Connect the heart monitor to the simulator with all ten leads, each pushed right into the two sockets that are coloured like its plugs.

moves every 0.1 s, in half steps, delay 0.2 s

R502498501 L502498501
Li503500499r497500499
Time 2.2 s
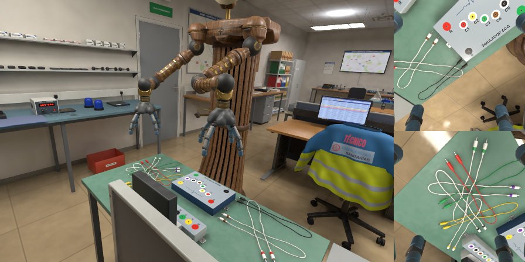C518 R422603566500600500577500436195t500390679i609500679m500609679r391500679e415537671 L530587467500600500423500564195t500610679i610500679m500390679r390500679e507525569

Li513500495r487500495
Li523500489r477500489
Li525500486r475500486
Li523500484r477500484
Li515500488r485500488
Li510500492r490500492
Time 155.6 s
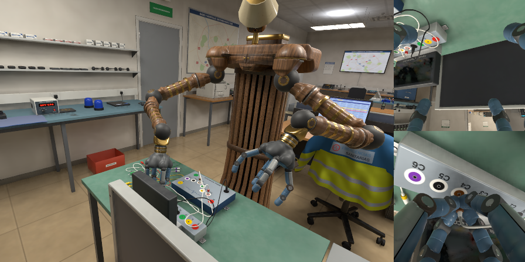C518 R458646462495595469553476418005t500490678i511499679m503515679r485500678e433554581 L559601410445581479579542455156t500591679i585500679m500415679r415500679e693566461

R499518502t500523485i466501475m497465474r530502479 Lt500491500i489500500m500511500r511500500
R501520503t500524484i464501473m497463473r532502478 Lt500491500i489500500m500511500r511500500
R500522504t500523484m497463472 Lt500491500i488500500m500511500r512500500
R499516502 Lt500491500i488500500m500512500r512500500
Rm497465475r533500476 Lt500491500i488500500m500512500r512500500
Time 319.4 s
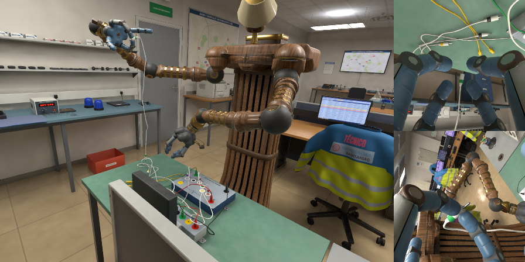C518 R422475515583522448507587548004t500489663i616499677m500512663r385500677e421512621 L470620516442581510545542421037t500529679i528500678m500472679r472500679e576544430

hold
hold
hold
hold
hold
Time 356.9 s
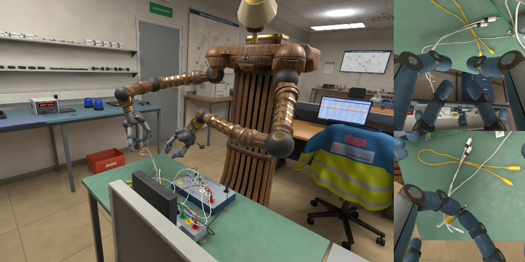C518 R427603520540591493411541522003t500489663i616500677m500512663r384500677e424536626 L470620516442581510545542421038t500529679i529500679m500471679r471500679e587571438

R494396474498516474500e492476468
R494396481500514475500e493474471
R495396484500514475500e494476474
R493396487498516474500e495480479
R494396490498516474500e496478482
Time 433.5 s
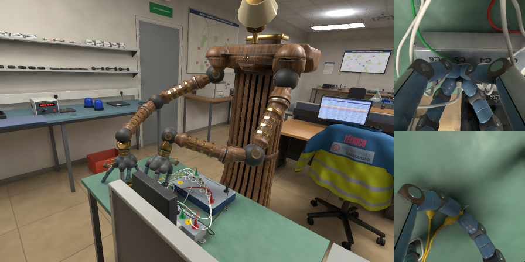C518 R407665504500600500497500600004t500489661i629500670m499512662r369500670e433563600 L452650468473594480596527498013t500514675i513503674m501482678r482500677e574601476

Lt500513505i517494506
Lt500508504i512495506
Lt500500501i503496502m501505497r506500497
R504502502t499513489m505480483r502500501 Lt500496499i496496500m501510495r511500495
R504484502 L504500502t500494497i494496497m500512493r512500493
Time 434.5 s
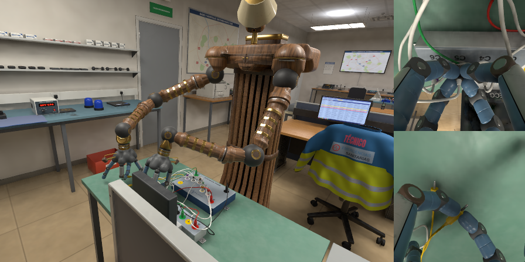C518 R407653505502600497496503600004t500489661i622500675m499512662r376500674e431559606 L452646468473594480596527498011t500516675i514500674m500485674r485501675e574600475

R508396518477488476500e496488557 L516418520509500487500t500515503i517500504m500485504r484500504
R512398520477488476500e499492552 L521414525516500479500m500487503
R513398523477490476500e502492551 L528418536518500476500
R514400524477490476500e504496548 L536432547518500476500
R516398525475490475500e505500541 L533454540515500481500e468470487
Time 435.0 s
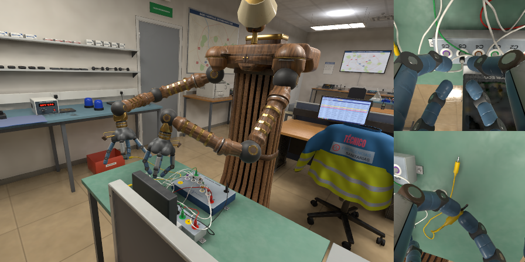C518 R410625509522595478489525596004t500489661i621500675m500512662r377500675e430554624 L458625476485598489599515501042t500531679i530500678m500469679r470500679e566593471

R519398524475488475500e507502533 L526472532509500487500e482470479
R517398523477488476500e505500525 L524478527508500489500e488466468
R518400521477488476500e504500518 L527480530507502490500t500497500i498500500m500503500r503500500e490462463
R516398518477488476500e501500510 L523484529505506496500t500497499i497500499m500505498r505500498e499472468
R515398515477490476500 L519488524501510503500t500492497i489500496m500512495r512500495e508484477
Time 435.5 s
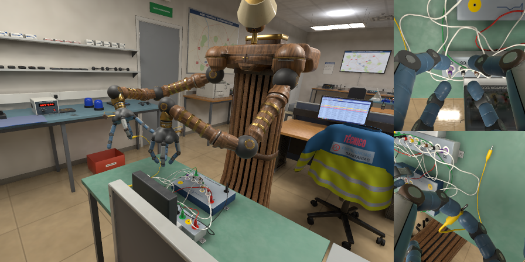C518 R415597515544581461487548587004t500489661i621500675m500512662r377500675e431554635 L466617486497600498600503501043t500531679i531500679m500468679r469500679e562585465

R515398510477490476500 L517492523501516507500t500499500i499500500m500502499r503500499e515488476
R514396508477488476500 L516494520499518511500t500495498i494500497m500507497r507500497e519486469
R512396502477488476500 L515496522498520512500t500503502i504500503m500495503r494500503e521484466
R511398497477490476500 L515498522498520512500i503500502e521482466
R509398496478490477500 L515496522497520514500e521478466
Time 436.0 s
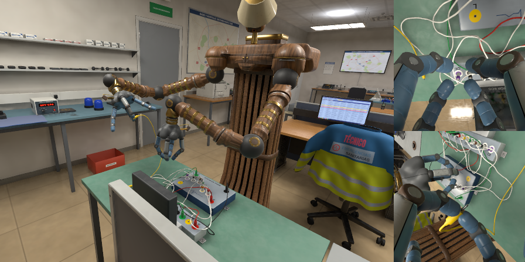C518 R419569518563561451491568573004t500489661i621500675m500512662r377500675e431553636 L469615492490599497599510486029t500525677i525500676m500476676r477500676e567582457

R510396494478488477500 L514496524497522514500e522476464
R511396492477488476500 L514496524497522514500e521476466
R510398490477490476500 L516498525497522514500e522488476
R509398491477490479500 L515498526497524514500
R509396491479490480500 L514498528496524516500
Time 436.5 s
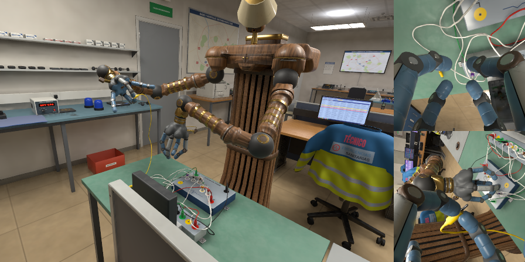C518 R421540516577536448500582557004t500489661i621500675m500512662r377500675e429550629 L472615499476597496592522466037t500528679i528500679m500471679r471500679e574577448

R508394493485494485500 L513500530496524516500
R506394497491496491500e484456475 L512502529496524516500
R505392498e483442482 L509504530496524516500
R505392498e483436482 L507506529495524518500
R505392498 L503508529495526518500e528524506
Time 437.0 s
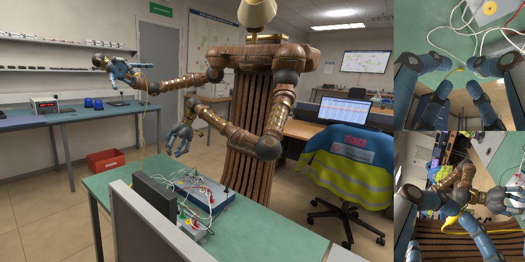C518 R422511515583522449506587548004t500489661i621500675m500512662r377500675e425540623 L474615507461592499577532445037t500528679i528500679m500471679r471500679e581580447

R504394500 L501510528495526518500e529526509
R504396500 L496514525495526518500
R503402499 L492516523495526518500
R505416498 L491518520496524516500
R505434498 L491514516497522514500
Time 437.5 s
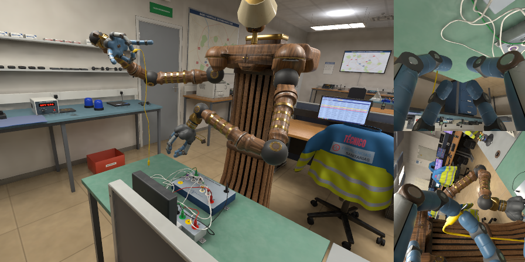C518 R422483515583522449506587548004t500489662i621500675m500512662r377500675e421522618 L472618514447585505555539427037t500528679i528500679m500471679r471500679e588584447

R504462500 L495508509497512510500
L499502502500504504500
hold
hold
hold
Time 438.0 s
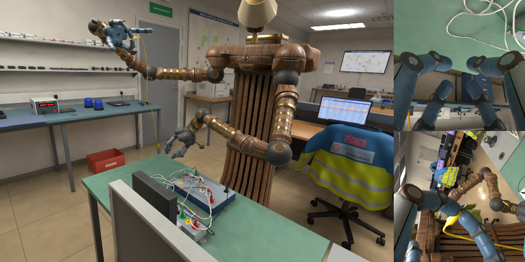C518 R422475515583522449507587548004t500488662i621500675m500512662r377500675e421517616 L470621516442581510545541421037t500528679i528500679m500471679r471500679e591585447

hold
R507498499
R507498499t499514488m502480483
hold
hold
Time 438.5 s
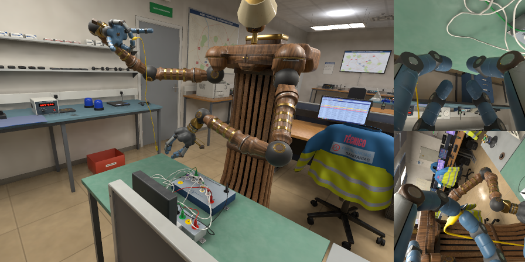C518 R422475515583521449507587548004t500488662i621500675m501512662r377500675e421517616 L470621516442581510545542421037t500528679i528500679m500471679r471500679e591585447

hold
hold
hold
hold
hold
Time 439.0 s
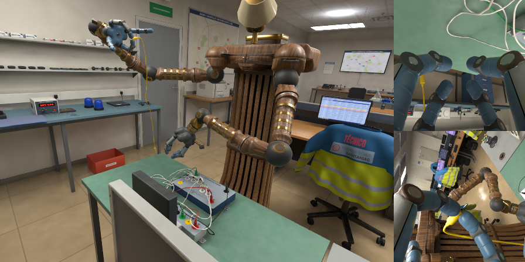C518 R422475515583521449507587548004t500489662i621500675m500512662r377500675e421517616 L470621516442581510545542421037t500528679i528500679m500471679r471500679e591585447

hold
hold
hold
hold
hold
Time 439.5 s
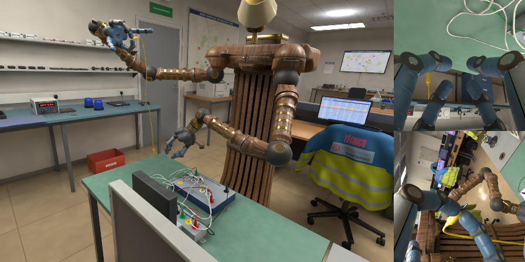C518 R422475515583521449507587548004t500489662i621500675m500512662r377500675e421517616 L470621516442581510545542421037t500528679i528500679m500471679r471500679e591585447

hold
hold
hold
hold
hold
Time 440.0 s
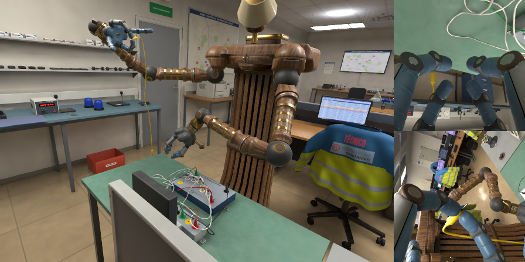C518 R422475515583521449507587548004t500489662i621500675m500512662r377500675e421517616 L470621516442581510545542421037t500528679i528500679m500471679r471500679e591585447

hold
hold
hold
hold
hold
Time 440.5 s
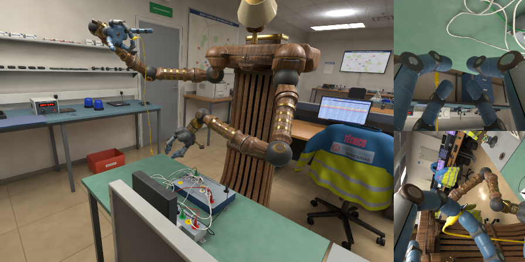C518 R422475515583521449507587548004t500489662i621500675m500512662r377500675e421517616 L470621516442581510545542421037t500528679i528500679m500471679r471500679e591585447

hold
hold
hold
hold
hold
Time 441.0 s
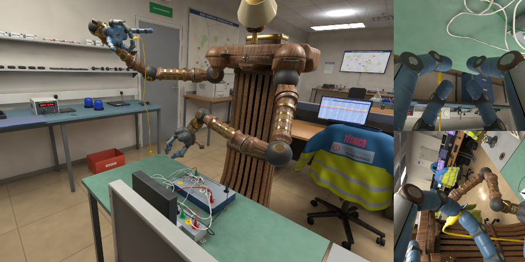C518 R422475515583521449507587548004t500489662i621500675m500512662r377500675e421517616 L470621516442581510545542421037t500528679i528500679m500471679r471500679e591585447

hold
hold
hold
hold
hold
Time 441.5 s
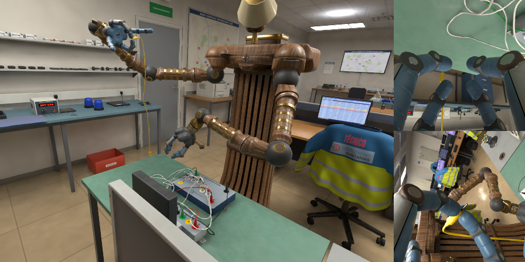C518 R422475515583521449507587548004t500489662i621500675m500512662r377500675e421517616 L470621516442581510545542421037t500528679i528500679m500471679r471500679e591585447

hold
hold
hold
hold
hold
